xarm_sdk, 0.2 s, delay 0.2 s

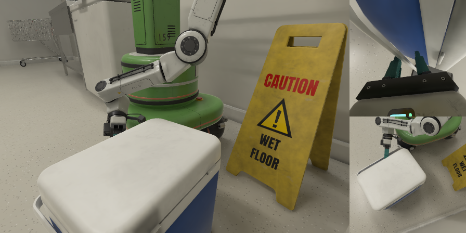R 254 -402 229, 73 -38 -57, 59 -6 80, 38. Camera 789 -575 591, -73 56 -40, 62 79 -2
arm.set_servo_cartesian([253.7, -401.7, 229.1, 125.2, 10.5, 69.5])
arm.set_gripper_position(345)

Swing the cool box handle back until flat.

arm.set_servo_cartesian([260.3, -388.4, 309.5, 132.2, 13.1, 74.0])
arm.set_gripper_position(344)
